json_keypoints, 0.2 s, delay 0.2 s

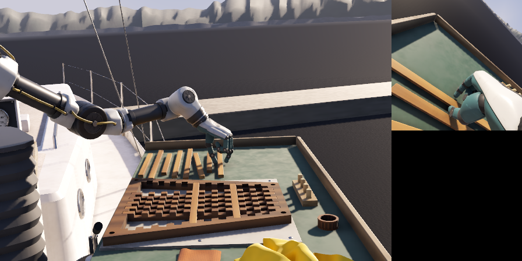R 690 -221 19, 1 -1 -100, 81 -58 2, 10, tips 15 29 125, 15 64 125, 6 44 74, -10 41 66, -22 39 59. Base. Camera -211 -1449 448, 54 81 -21, 83 -56 -5
{"arm": {"points": [688.8, -219.3, 138.7, 678.0, -211.8, 18.5, 702.4, -229.4, 18.9], "thumb": [14.7, 29.0, 124.6], "index": [15.1, 64.3, 125.4], "middle": [6.5, 43.8, 74.2], "ring": [-10.1, 40.6, 65.9], "little": [-21.7, 39.5, 59.1]}, "base": [0.0, 0.0, 0.000]}

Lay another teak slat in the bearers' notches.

{"arm": {"points": [689.6, -220.4, 134.1, 679.0, -213.0, 13.9, 703.3, -230.4, 14.4], "thumb": [14.7, 28.7, 124.4], "index": [14.5, 64.7, 125.9], "middle": [6.4, 43.9, 74.1], "ring": [-10.1, 40.6, 65.8], "little": [-21.0, 39.5, 58.4]}}
